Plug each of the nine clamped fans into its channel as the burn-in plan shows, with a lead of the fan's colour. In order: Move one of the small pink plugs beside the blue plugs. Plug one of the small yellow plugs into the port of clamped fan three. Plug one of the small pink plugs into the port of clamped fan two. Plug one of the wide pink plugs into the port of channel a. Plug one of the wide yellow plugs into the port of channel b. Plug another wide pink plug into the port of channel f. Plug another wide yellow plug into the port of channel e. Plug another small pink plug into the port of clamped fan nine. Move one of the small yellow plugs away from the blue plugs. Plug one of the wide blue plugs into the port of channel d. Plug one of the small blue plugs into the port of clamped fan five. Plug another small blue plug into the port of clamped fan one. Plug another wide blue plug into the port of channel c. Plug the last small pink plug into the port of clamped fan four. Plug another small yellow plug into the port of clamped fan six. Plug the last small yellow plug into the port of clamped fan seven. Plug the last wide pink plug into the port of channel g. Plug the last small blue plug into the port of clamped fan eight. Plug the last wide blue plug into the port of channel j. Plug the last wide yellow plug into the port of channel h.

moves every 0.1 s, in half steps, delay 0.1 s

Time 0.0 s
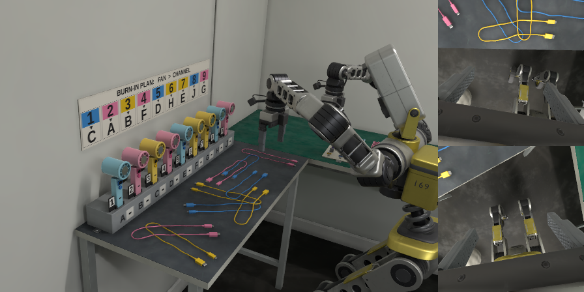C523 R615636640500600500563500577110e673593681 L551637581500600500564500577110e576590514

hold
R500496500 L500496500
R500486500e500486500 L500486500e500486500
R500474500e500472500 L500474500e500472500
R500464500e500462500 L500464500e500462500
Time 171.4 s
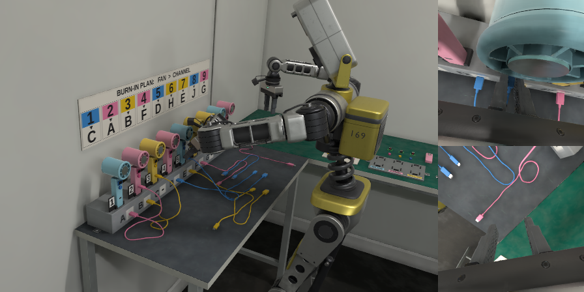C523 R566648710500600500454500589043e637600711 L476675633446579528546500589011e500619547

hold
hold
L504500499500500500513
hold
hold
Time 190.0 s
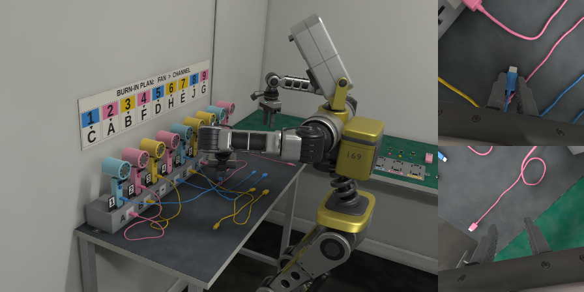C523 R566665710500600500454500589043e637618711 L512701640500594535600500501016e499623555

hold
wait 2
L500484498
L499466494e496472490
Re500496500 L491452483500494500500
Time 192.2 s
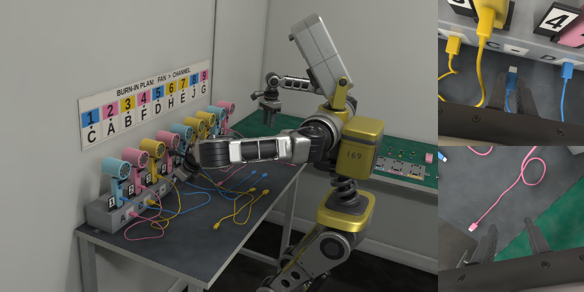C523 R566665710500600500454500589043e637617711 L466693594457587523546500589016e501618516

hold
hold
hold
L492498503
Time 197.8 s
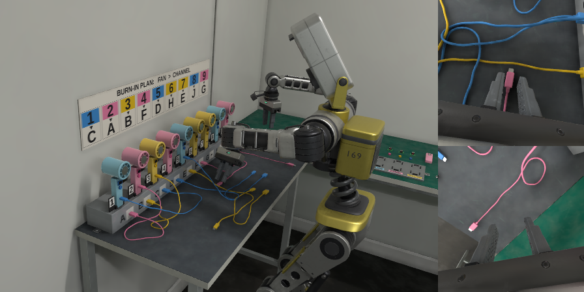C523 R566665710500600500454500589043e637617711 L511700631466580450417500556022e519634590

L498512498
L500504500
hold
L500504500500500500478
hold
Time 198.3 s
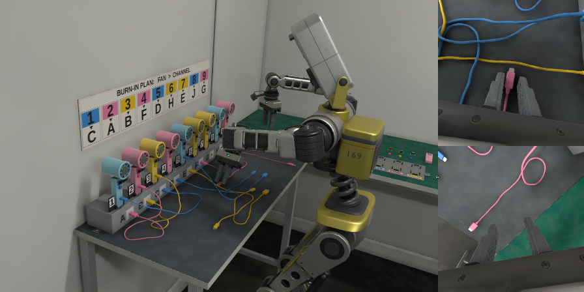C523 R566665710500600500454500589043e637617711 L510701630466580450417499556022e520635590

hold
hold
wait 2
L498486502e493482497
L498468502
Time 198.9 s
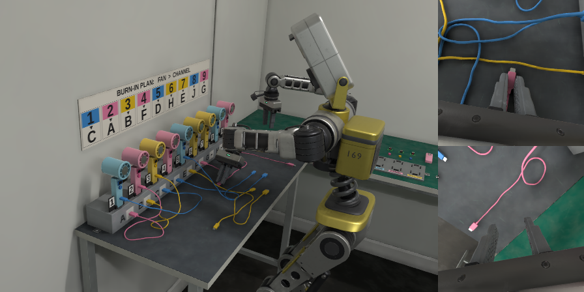C523 R566665710500600500454500589043e637617711 L511701630466580450417499556011e519634590

L496452499500508500500
L491444493500516500500
L479442483500528500500e467448471
L467442473498542500500e458438454
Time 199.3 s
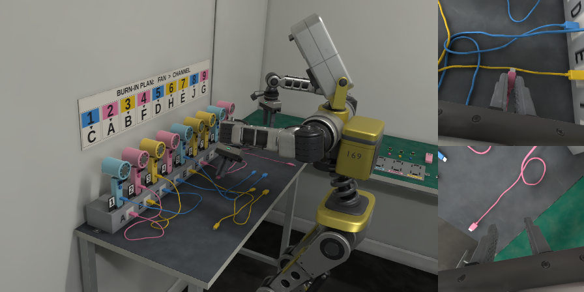C523 R566665710500600500454500589043e637617711 L509690630461580454423499563011e514625586

L458446467500552500500e451440437
L453452461500558500500
L449464462498560500500
L451482462498562498500
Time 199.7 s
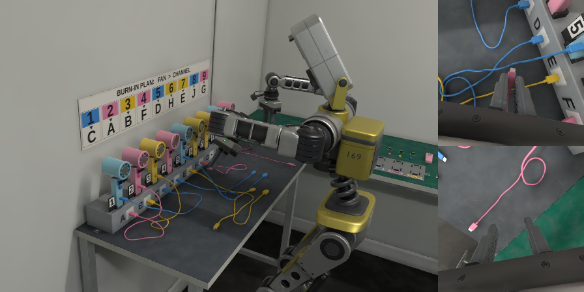C523 R566665710500600500454500589043e637618711 L501680623447580471450498586011e506615574

L451492462500562498500
L451496462500560500500e476472393
L451498462500560500500e485476389
L451496464498560500500e495480387
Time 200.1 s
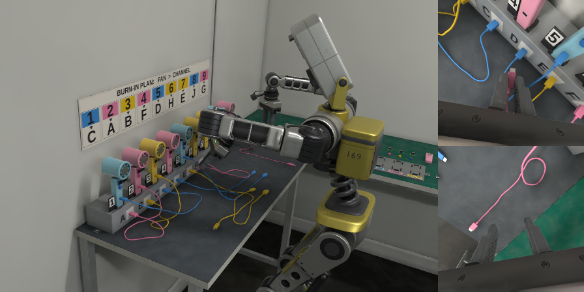C523 R566665710500600500454500589043e637617711 L488677614440580501501499600011e498607546

L455494465498556500500
L458492471500548500500
L457494485500536500500
L457498499500522500500
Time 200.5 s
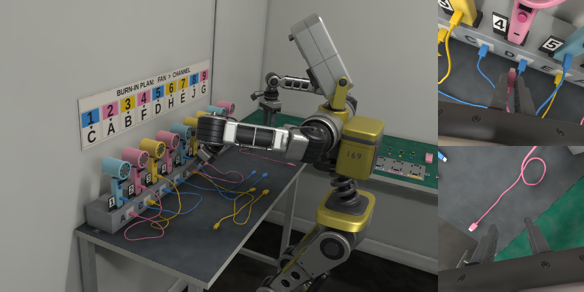C523 R566665710500600500454500589043e637617711 L478676607445580524539499592011e500606526

L461500511500510500500
L468500514
L481500509
L494500503
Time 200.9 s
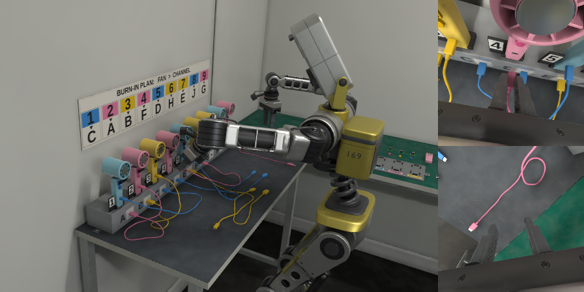C523 R566665710500600500454500589043e637617711 L470676609447580528546499589011e499607526

hold
L500500500
L498500500
L490496504498500498500
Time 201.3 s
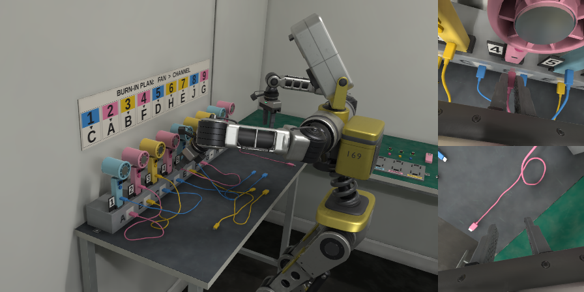C523 R566665710500600500454500589043e637617711 L470676609447580528546499589011e499607526

L485494509e500486510
L485496509
L487500506
L489502506
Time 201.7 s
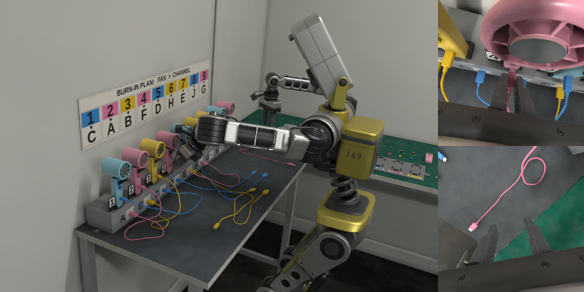C523 R566665710500600500454500589043e637617711 L467675610448581527546500589011e499605528

L491502506
L489500504
L487500506
L483500507
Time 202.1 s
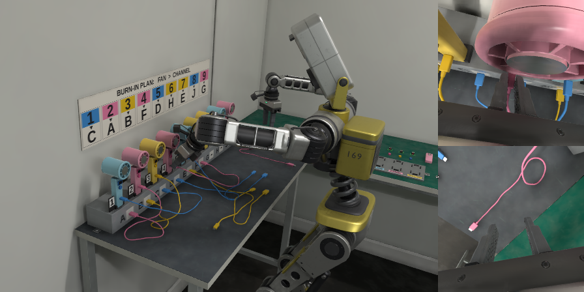C523 R566665710500600500454500589043e637617711 L466675611448581527546500589011e499605529

L479500510
L480500512
L481500509
hold
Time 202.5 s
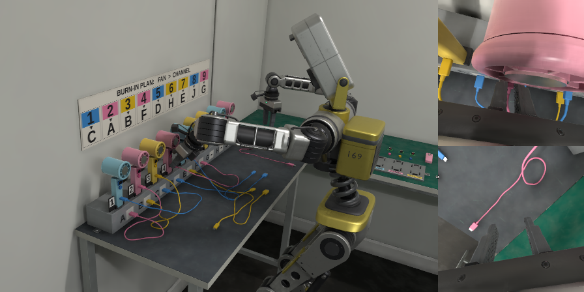C523 R566665710500600500454500589043e637617711 L465675612449582526546500589011e499606530

L485500509
L491500506
L496500503
L500500500
L502500500500502502500
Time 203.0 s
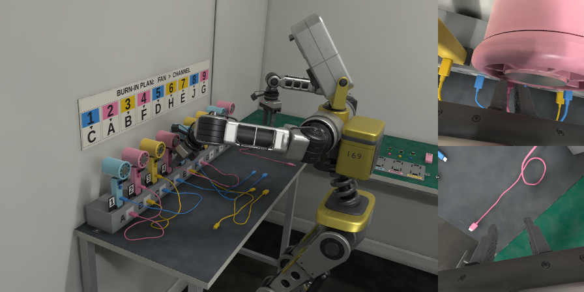C523 R566665710500600500454500589043e637617711 L465675612448581526546500589011e499606530

L502500500
hold
hold
L502500500500500500513
hold
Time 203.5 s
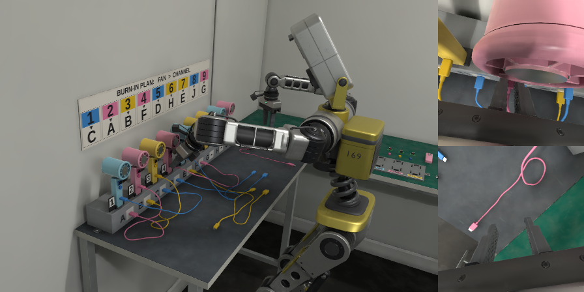C523 R566665710500600500454500589043e637617711 L465675612448581527546501589011e499606529

hold
hold
L504494497
L511480494
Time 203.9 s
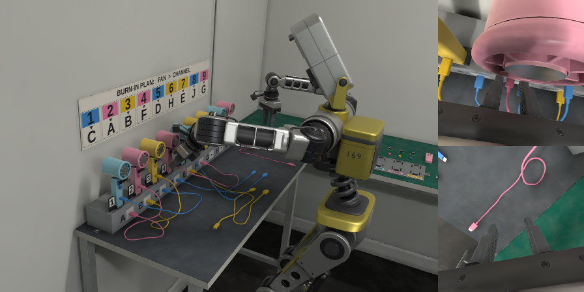C523 R566665710500600500454500589043e637617711 L465675611448581527546501589024e499606529

L521470492500504500500
L531464491498508500500
L544474495498518498518e508480476
L553492503499532496500e508488476
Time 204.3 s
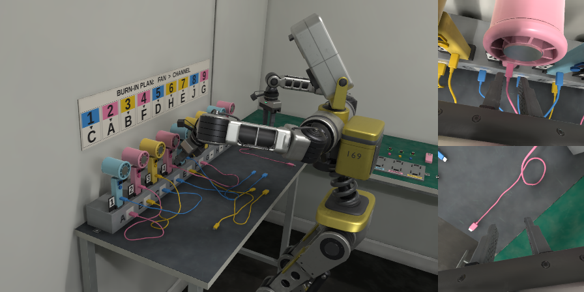C523 R566665710500600500454500589043e637617711 L472668610450581530553501585035e501602524

L564508507497546496500
L575514510495556497500
L581512510495560495500
L585510512495562495500
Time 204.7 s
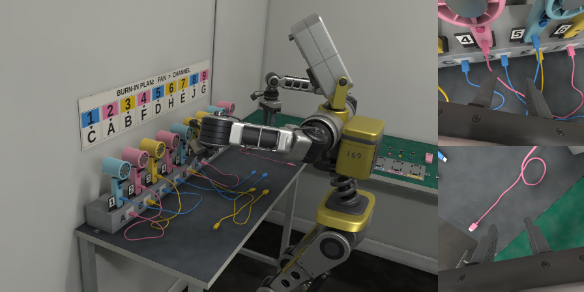C523 R566665710500600500454500589043e637617711 L486670611465583543579501562042e502602520

L586508514495562497500e503492493
L585504512495562497500e502488502
L585504512494562499500e499488508
L585506512494562499500
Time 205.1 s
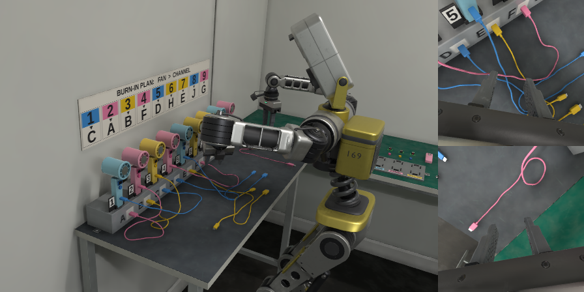C523 R566665710500600500454500589043e637617711 L505671614490586551598500519042e503601518

L585514512494564499500
L586528514494564499500
L583542512494562501500
L581552510496560503500e486522559
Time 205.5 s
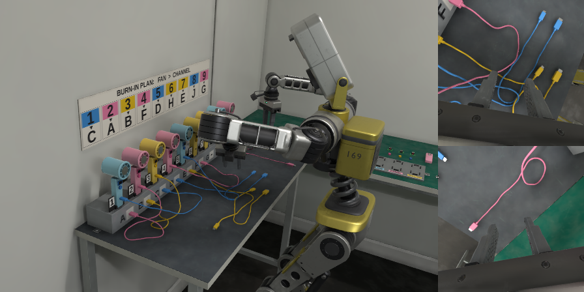C523 R566665710500600500454500589043e637617711 L524676617514588546596500471042e501601524

L573554510496554503500e489524565
L560550508496544501500e492526560
L546538506498532500500
L531526503500522500500
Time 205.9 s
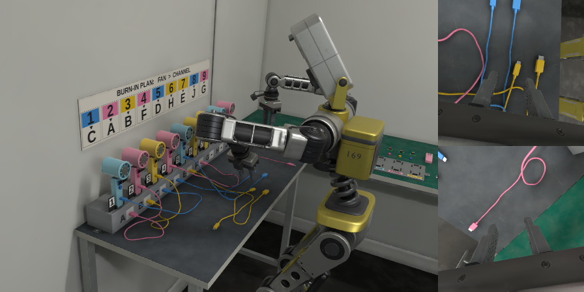C523 R566665710500600500454500589043e637617711 L539687618528589535578500437042e498607538

L516516501500514502500
L506506501
hold
hold
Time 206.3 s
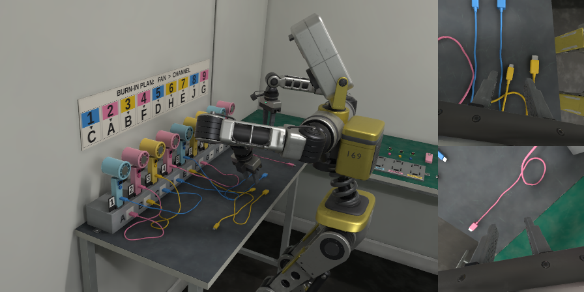C523 R566665710500600500454500589043e637617711 L542690619530590532572500431042e498609542

L502510502503498495480
L505524503509498490500
L505534505512498488500
L505536505512498488500
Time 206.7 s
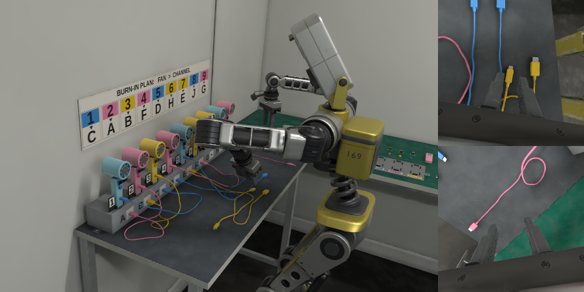C523 R566665710500600500454500589043e637617711 L543694619534587536573500432022e498612541

L505532505
L505526503504500497500
L502516502
hold
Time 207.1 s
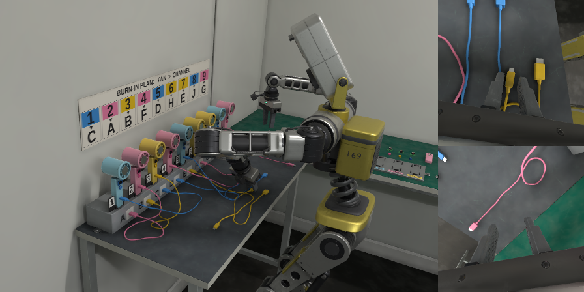C523 R566665710500600500454500589043e637617711 L544700620538583541573500432022e497621540

hold
L500498500498500500478
hold
hold
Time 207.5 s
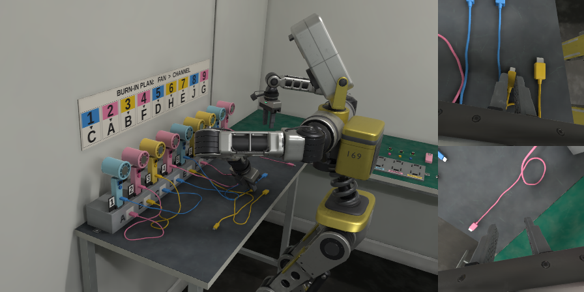C523 R566665710500600500454500589043e637617711 L544700620538583540573499432011e497620540

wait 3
L500482498
L495466497500498500500e499474492
L490458502500490500500
L483460507500480498500
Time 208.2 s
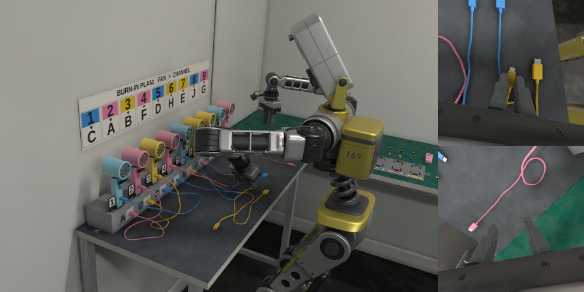C523 R566665710500600500454500589043e637617711 L543695620537583541574499433011e497616538

L470466517500466498500
L460472527500454500500
L453474532500444500500
L449474533502438500500
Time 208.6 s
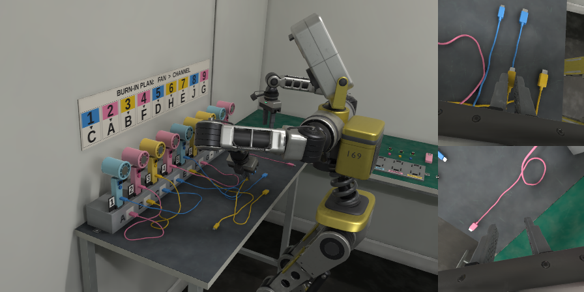C523 R566665710500600500454500589043e637617711 L536688624524583550590499457011e498612537

L447476535502434500500
L447480535502434500500
L447484535502434500500
L447486535502434502500e499514539
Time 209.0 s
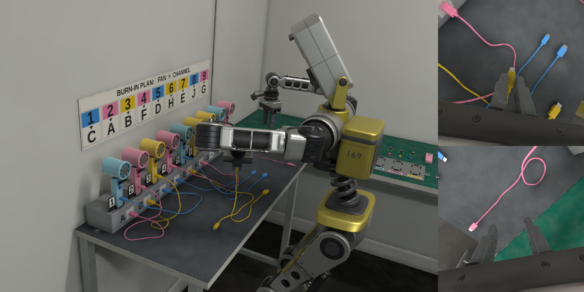C523 R566665710500600500454500589043e637617711 L524683632498583556600499505011e497616540

L447486535502434502500e501510553
L449484535502436500500e504508558
L447484535500436500500e507502564
L447482535500436502500e512498571
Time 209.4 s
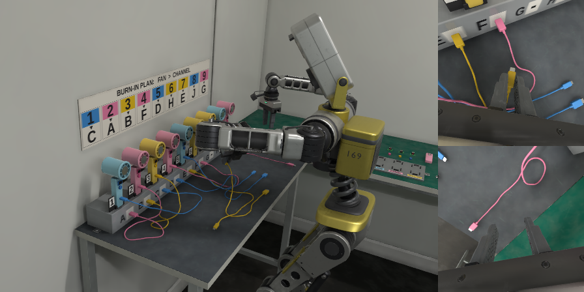C523 R566665710500600500454500589043e637617711 L514680639473582551588500547011e498617549

L451482533500438502500
L454482530502444502500
L454486528500458502500
L454490528500472502500
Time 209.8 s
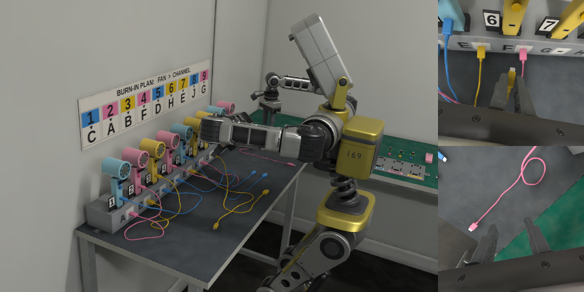C523 R566665710500600500454500589043e637617711 L503676647452581533557500582011e501617563

L457496524500486500500
L465500518
L479500510
hold
